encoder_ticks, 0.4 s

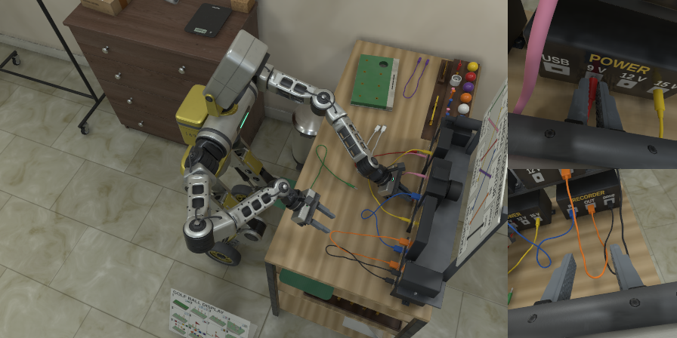R joints 125 63 -124 131 44 -62 -96, 499 -241 1006, 82 -2 -57, -2 -100 0, 45. L joints 83 -1 -106 41 -136 42 72, 735 26 866, 82 -1 -58, -1 -100 0, 11. Torso joints 346. Base. Camera 582 -848 2292, -26 47 -84, 93 37 -7
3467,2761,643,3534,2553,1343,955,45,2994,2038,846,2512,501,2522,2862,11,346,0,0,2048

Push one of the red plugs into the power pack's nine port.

3465,2760,642,3530,2553,1346,954,45,2981,2005,854,2431,525,2488,2815,0,346,0,0,2048
